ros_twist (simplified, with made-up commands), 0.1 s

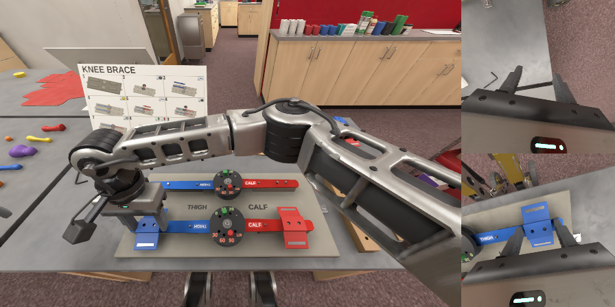R 243 192 53, -18 -1 -98, -1 100 0, 62. L 202 440 149, 0 0 -100, -91 42 0, 62. Base. Head 0 47. Camera 120 0 430, 68 0 -73, 0 -100 0

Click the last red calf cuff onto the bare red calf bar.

right_twist: {linear: {x: 0.001, y: 0.000, z: 0.052}, angular: {x: 0.00, y: 0.00, z: 0.00}}
right_gripper: {position: 0.062}
left_twist: {linear: {x: 0.000, y: 0.000, z: 0.000}, angular: {x: 0.00, y: 0.00, z: 0.00}}
left_gripper: {position: 0.062}
cmd_vel: {linear: {x: 0.000, y: 0.000}, angular: {z: 0.00}}
head: {pan: 0.00, tilt: 0.00}
